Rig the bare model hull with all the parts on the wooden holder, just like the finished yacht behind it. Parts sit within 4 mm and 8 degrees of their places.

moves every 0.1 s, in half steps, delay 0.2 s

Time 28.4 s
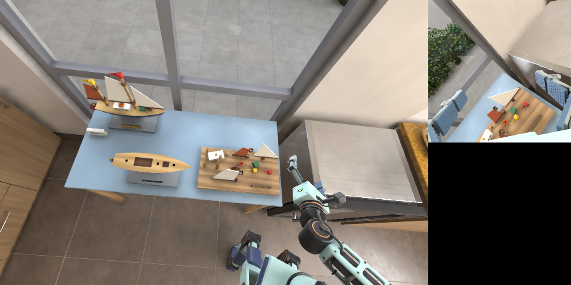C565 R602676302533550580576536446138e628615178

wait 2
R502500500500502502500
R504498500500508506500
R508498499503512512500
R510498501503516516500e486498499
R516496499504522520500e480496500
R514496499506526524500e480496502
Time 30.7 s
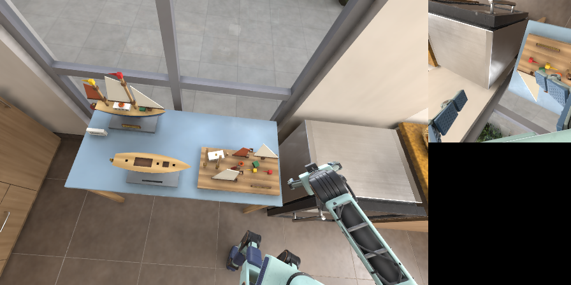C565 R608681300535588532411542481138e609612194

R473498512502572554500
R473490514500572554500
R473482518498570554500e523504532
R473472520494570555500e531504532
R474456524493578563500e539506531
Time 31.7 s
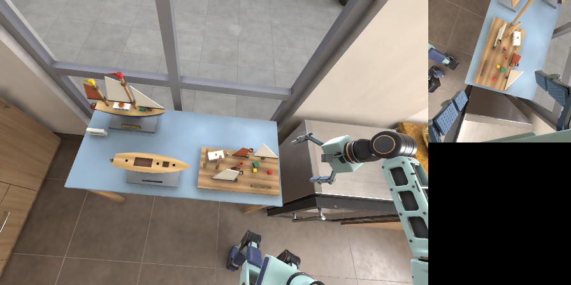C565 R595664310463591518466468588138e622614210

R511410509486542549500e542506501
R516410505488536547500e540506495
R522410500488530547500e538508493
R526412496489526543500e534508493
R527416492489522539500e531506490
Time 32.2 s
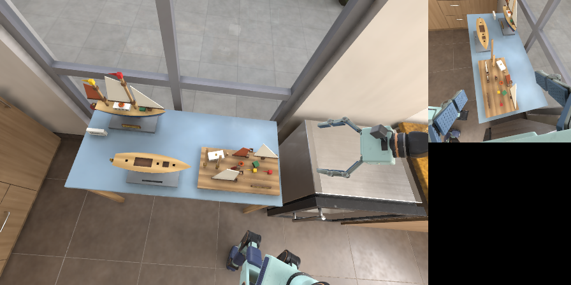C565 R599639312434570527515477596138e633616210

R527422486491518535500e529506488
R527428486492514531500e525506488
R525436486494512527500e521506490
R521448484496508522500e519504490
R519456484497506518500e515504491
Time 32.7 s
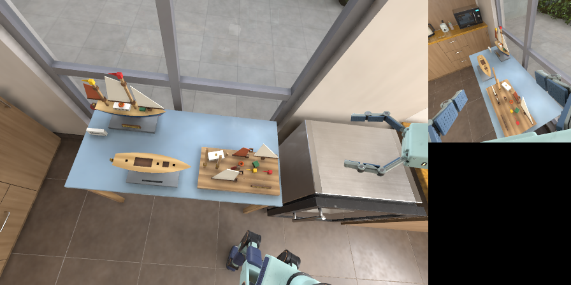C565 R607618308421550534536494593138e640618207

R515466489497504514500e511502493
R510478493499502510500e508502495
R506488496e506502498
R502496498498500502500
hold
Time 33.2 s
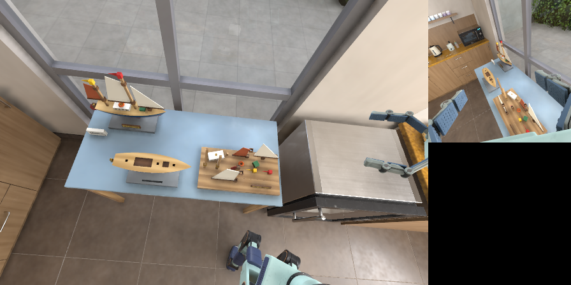C565 R610609305417542536540500592138e642618205

R498502500500500500500
R500500500
R500498500
R500492500e500492500
R500480500e500478498
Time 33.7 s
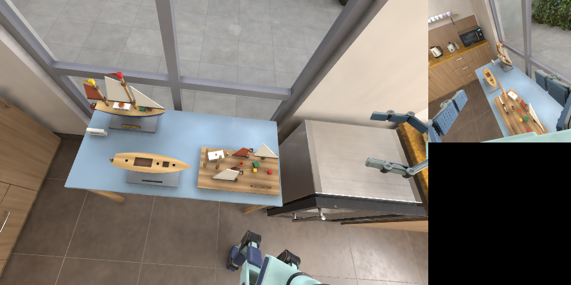C565 R610609305417542536540501592138e642618205

R500466500e500464498
R500456500e500458502
R500446500e502460506
R500448500e502460506
R500456500e500460500
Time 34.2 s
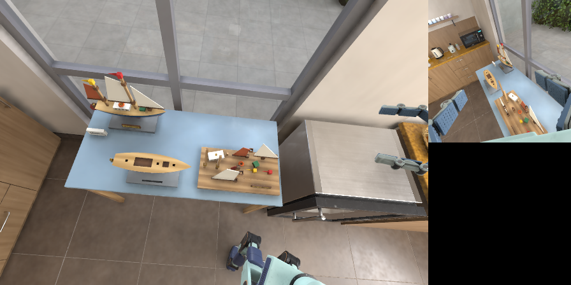C565 R610599305416542536540501592138e643610206

R500460500e500458498
R500460500e500458498
R500460502e498458498
R500460502e498458500
R500458500e500458500
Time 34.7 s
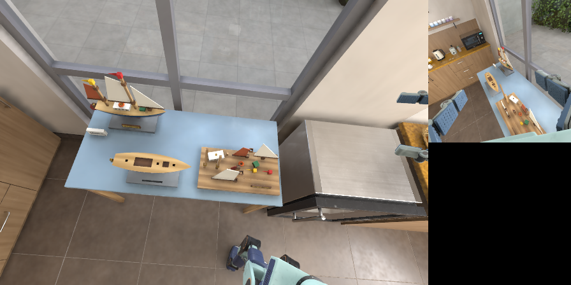C565 R610587305417542536540501592138e643598206

R500458500e500458498
R500460500e500458498
R500464500e498456496
R500474500e495458492
hold
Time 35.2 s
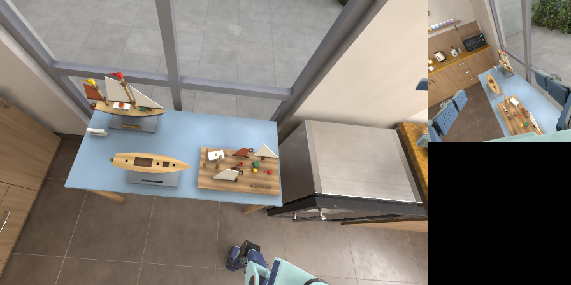C565 R610576305416542536540501592138e643587206

hold
hold
hold
hold
B500501500
B499504500
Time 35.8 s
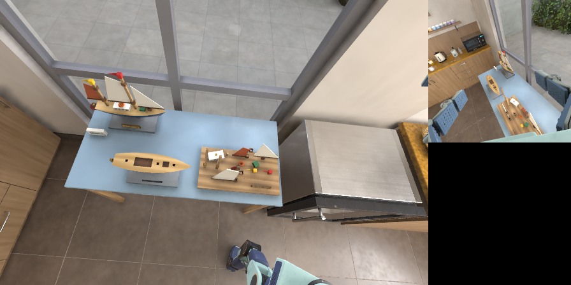C565 R610575305417542536540501592138e642584205

B498508500
B497512500
B496517500
B495521500
B494525500
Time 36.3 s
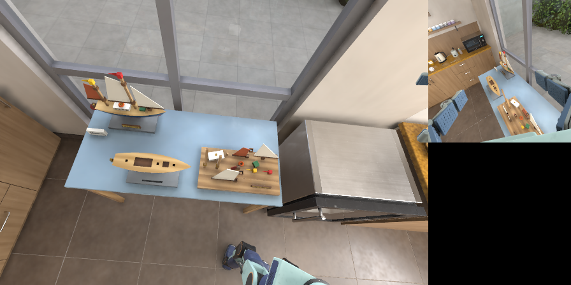C565 R606575306416542536540501592138e637584206

B493528500
B492531500
B491533499
B491535499
B491536500
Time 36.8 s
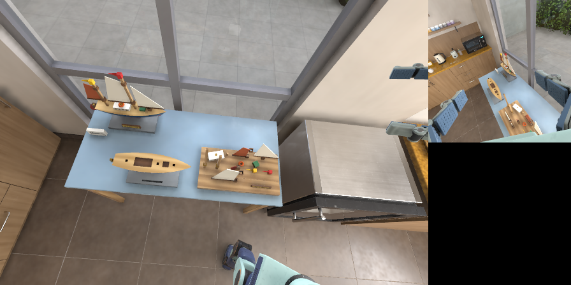C565 R589575310417542536540501592138e621584210

B491537500
B491538500
B491537500
B491537500
B491535500
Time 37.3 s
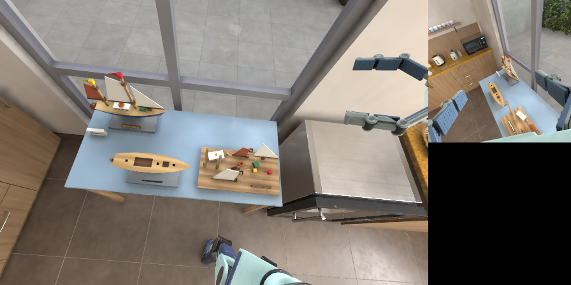C565 R569575314417542536540501592138e601584214

B492533500
B492530500
B493528499
B494524499
B495520500
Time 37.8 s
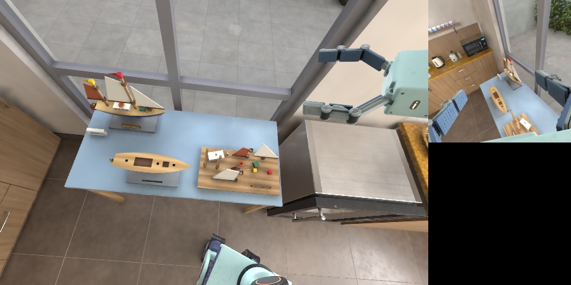C565 R551575318417542536540501592138e583584218

B496516500
B497512500
B498508500
hold
hold
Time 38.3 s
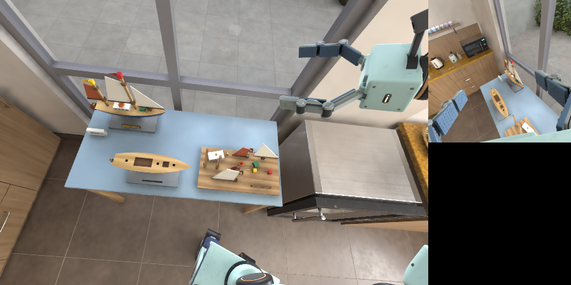C565 R543575320417542536540501592138e575584220

hold
R506522504500502498500
R511546507498504496460
R517570509496508494460
R523588510495510490460
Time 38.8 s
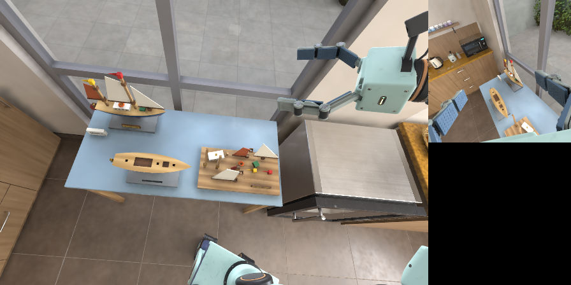C565 R545580321418543537541501591137e574583218

R525598512495512490460
R527600512495512490460
R529604512493512489460
R529604512493512489462e487496493
R529604512493514489500e491498493
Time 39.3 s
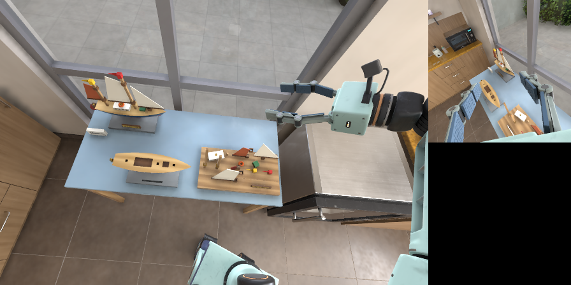C565 R551606324425551543551501586073e567581214

R529602512493516490500
R527598512493516490500
R527604512493516489500
R529600510493516489500
R531602508491516489500
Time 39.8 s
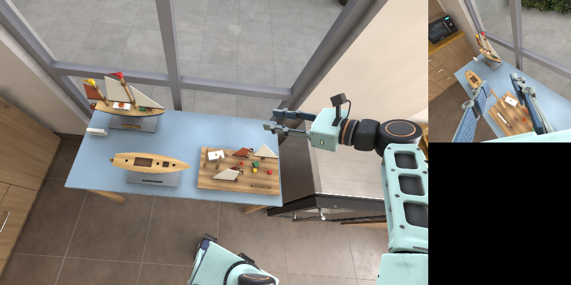C565 R558634328436559549562501578050e567581214

R527600508491518491500
R527602508491518491500e521506506
R525602508491518491500e529508508
R527602506491518491500e529510514
R524600504491516491500e531514518
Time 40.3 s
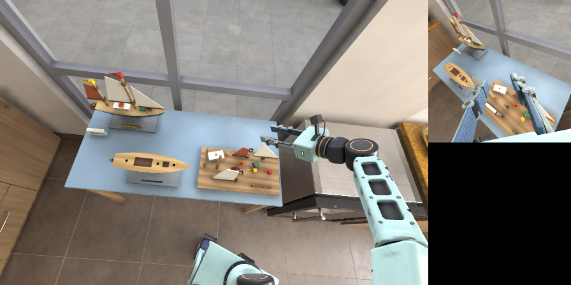C565 R566663330450568553574501568050e573583216

R524600504491516493500e538518521
R526602504491514493500e544524527
R526602504491512493500
R524600504494512494500
R522602504494512496500
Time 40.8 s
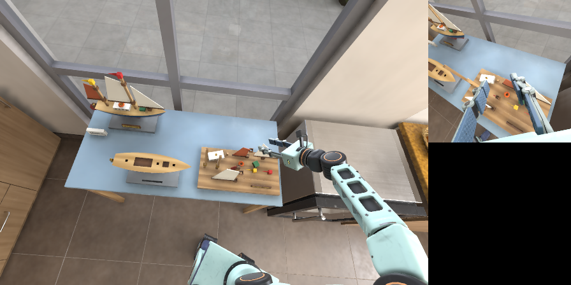C565 R573691331461575553582502557050e585589223

R524602502496512496500
R524604502496512494500
R524600502494510494500
R520602504494508496500
R523602506496508496500
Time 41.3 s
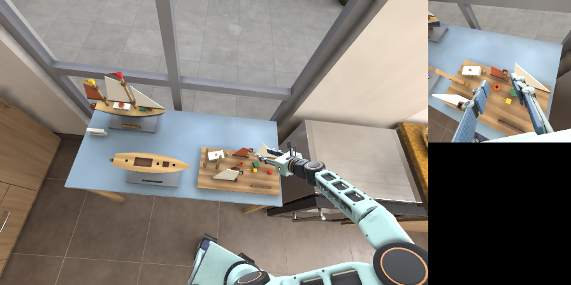C565 R579720332469579553587501548050e599601234

R522602504496510496500
R519596507496510498500
R513588507498506498500
R509568507498504498500
R502542504
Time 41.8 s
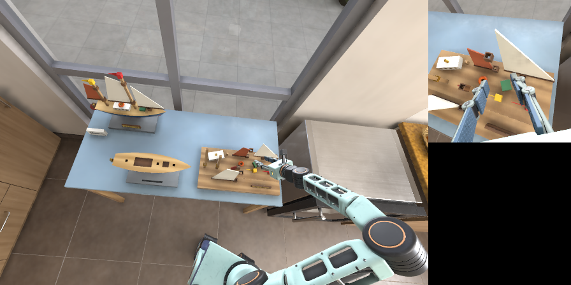C565 R584747334474581552591502542050e612620244

R498518502
R500506500
hold
hold
R498518506
R495536512500502498500
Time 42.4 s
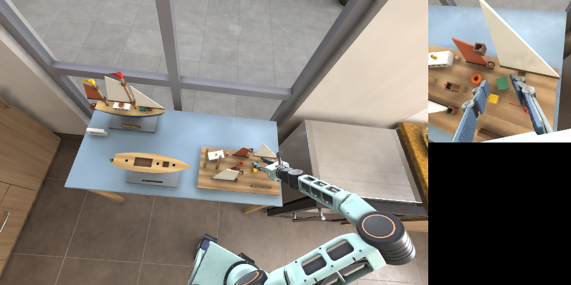C565 R584752335475582552591501541050e614625246

R495546516
R495544514
R497536510
R498526506
R498514504
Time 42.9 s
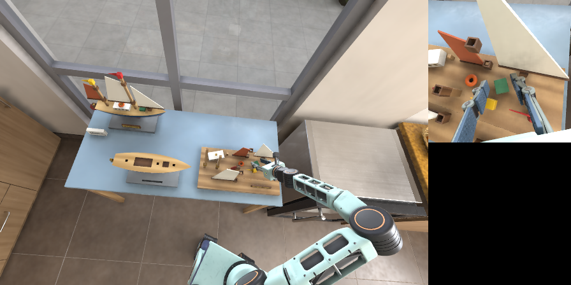C565 R583762338476582552591501541050e616635252

hold
hold
hold
hold
R500500500500500500460
R500500500500500500460
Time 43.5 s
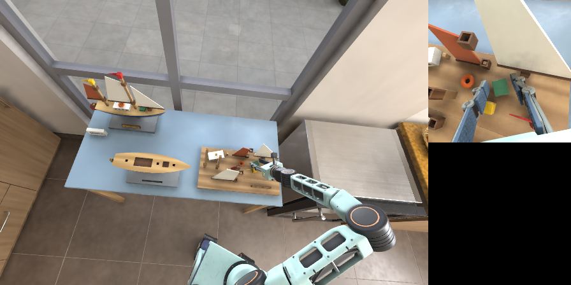C565 R583765339476582552591501540050e616637252

R500500500500500500460
R500500500500500500463
hold
hold
hold
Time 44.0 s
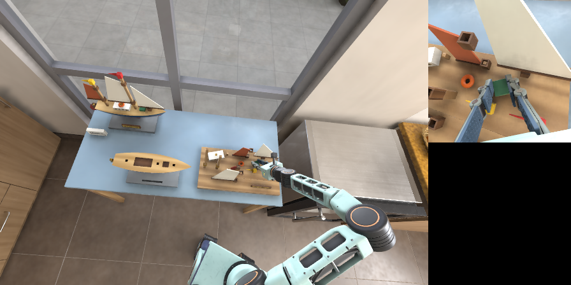C565 R583765339477582552591501540029e616637252

hold
R506482496
R515464491
R533450483
R544444476
R544446474
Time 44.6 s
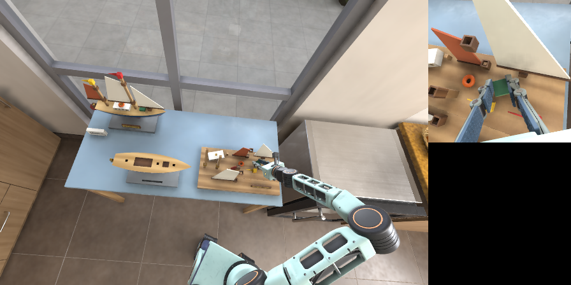C565 R585760338477582552591500540029e615630249

R532450477500498500500
R499450482500492502500
R467446485500484502500e480458479
R441436485500478500500
R428432482500476500500
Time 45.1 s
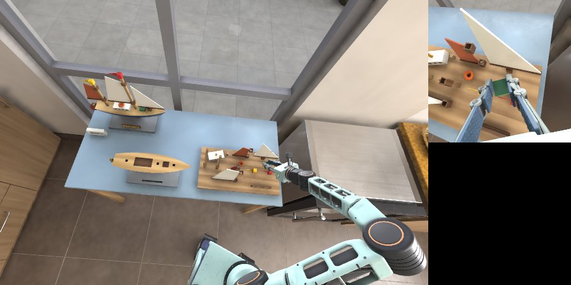C565 R591745332474582551590501544029e612617241

R420430482500474500500
R418434482500472502500
R416436482500472502500
R414440483500472502500
R410442481500470502500
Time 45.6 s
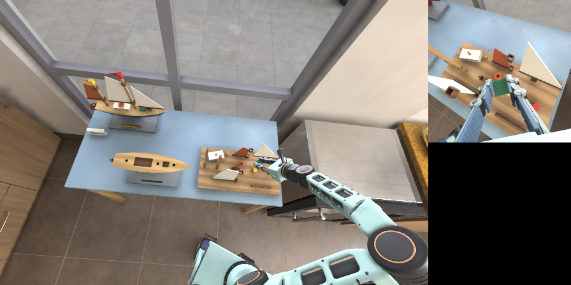C565 R571727326463582544577501564029e599602237

R410448481500470502500
R406454481500468500500
R402462482500466500500e468482504
R398472482498466500500e473490514
R398484482498466500500
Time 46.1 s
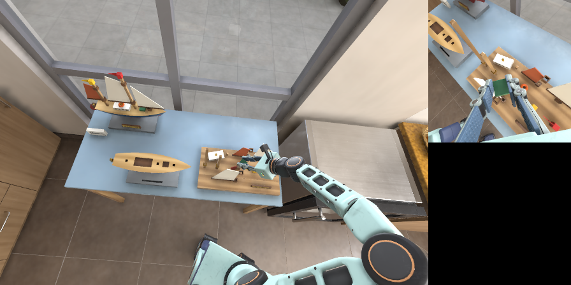C565 R546712321452582532556500583029e587593236

R397494486498470498500
R393500490500472498500
R393502496500476498500
R396502500500480498500
R398506506500484498500
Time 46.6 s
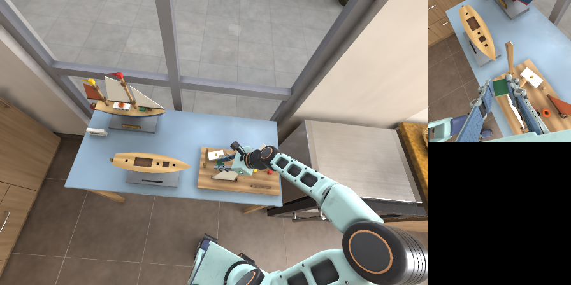C565 R518709316447583516529501596029e577593245

R396510510500486500500
R399516516500488500500e464524557
R399524518500490502500
R403534522502492502500
R408544523502492502500
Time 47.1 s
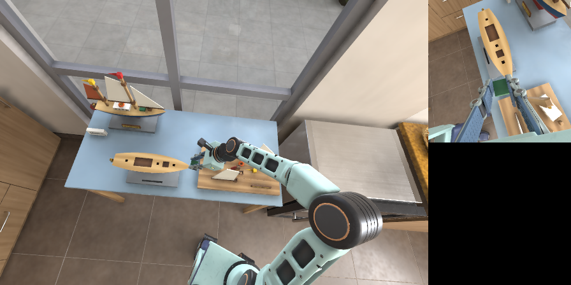C565 R490713318446584507515502599029e566598260

R412552525502494504500
R420558526502496504500
R430564526502496504500
R441564521500496504500
R463554515
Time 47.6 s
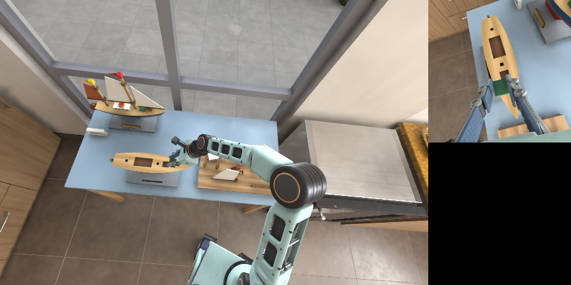C565 R465726324444583503508502600029e552612278

R483540507
R496518502
R500504502502500500500
hold
hold
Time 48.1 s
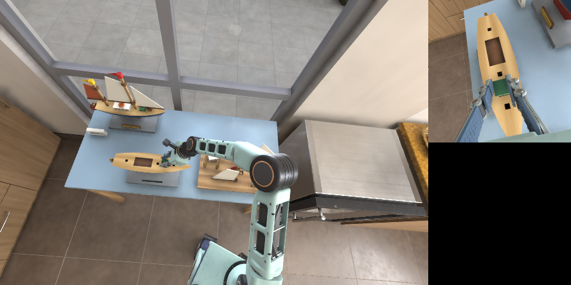C565 R458737326443582503507501600029e548620283

R500516500
R500530500
R500530500
R500520500
R500514500500500500500
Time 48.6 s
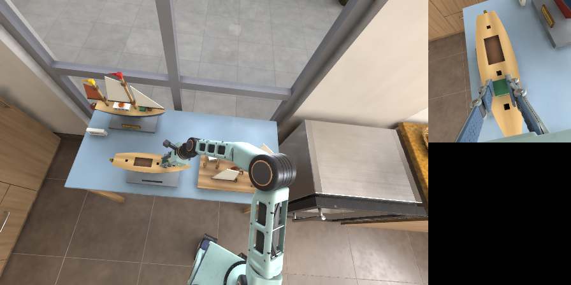C565 R458741327443582503506501600029e548623285

R500512500
hold
hold
hold
R500500500500500500512
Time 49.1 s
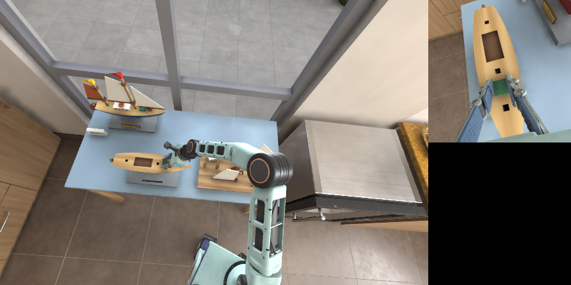C565 R458744327443582503506501600029e548625286

hold
hold
hold
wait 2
R506480500
R512458499
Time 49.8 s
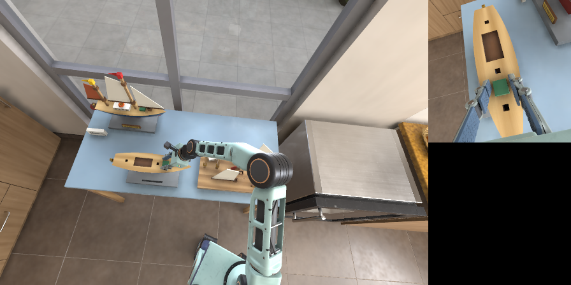C565 R458744327443582503506501600041e548625286

R516442499
R520436498e524460472
R530430500500498502500
R544424503500498504500
R558420503498498506500
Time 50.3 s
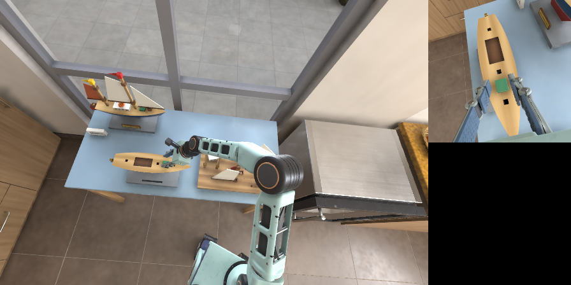C565 R462731326443582503506501600041e554615279

R568426501498498506500
R574432502499498508500
R581434504501498508500
R583438504501498508500
R585442503499498508500
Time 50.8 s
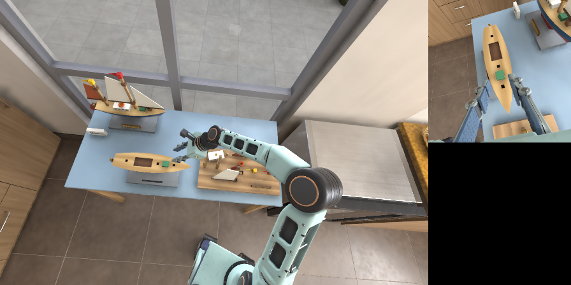C565 R480710327438578502505501600041e569605267

R589448507499498508500e553492462
R593458511498500506500e552500466
R594474519498500504500
R597488529500500504500
R597510533
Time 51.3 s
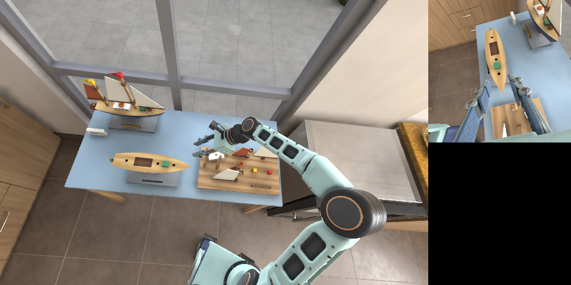C565 R504696330433574503505501600041e583603256

R593530531498500502500
R588548525498502502500
R585560515500502502500
R582566502500500504500
R580568492500500504500e552550498
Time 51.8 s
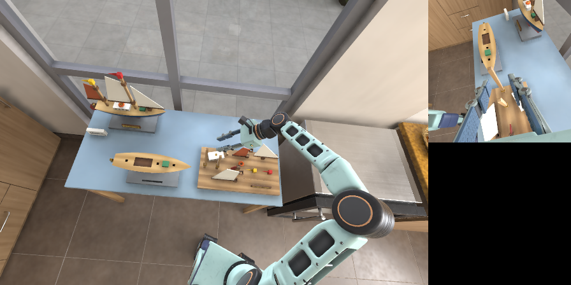C565 R529702338431572502505502600041e594613259

R575572484500500504500e554550492
R571574480502502504500e549550490
R566576477500502504500e543552491
R562578475500500504500
R554580476
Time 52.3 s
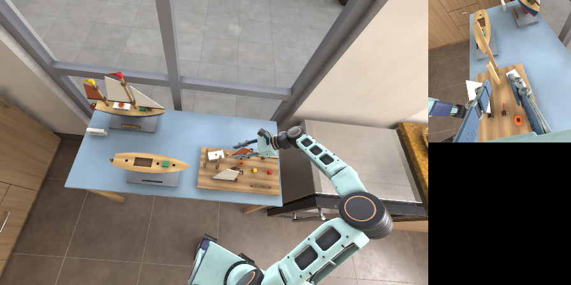C565 R549722335428569504506501600041e607628258

R540574479500500502500
R523562484500500502500
R508540493
R500520498
hold
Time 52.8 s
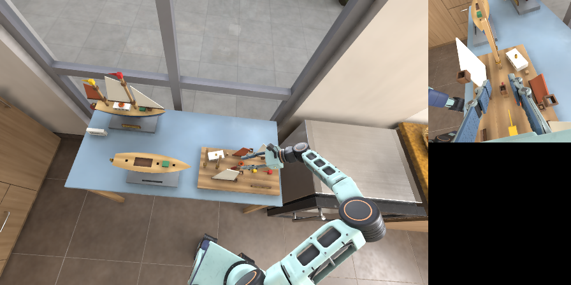C565 R560741330425566504506501600041e614640258

hold
hold
hold
hold
R498498500
